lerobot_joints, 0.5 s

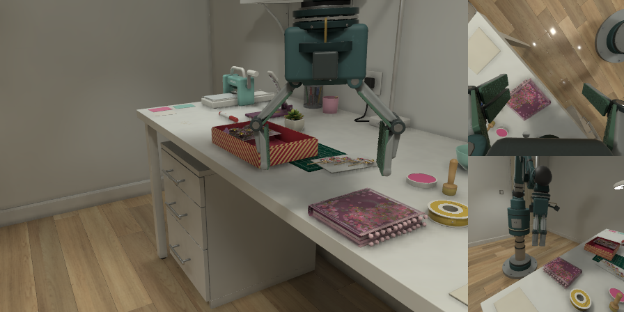R joints -23 38 137 -1 89 108, 810 329 153, 3 -1 -100, -100 -9 -3, 164. Torso joints 178. Camera 850 -271 379, -28 90 -33, 96 28 -2
{"j1.pos": -23.4, "j2.pos": 37.9, "j3.pos": 136.7, "j4.pos": -1.4, "j5.pos": 88.7, "j6.pos": 108.1, "grip.pos": 100, "t1.pos": 177.7}

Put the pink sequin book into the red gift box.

{"j1.pos": -26.7, "j2.pos": 44.2, "j3.pos": 135.0, "j4.pos": -2.1, "j5.pos": 88.3, "j6.pos": 133.4, "grip.pos": 100, "t1.pos": 177.7}
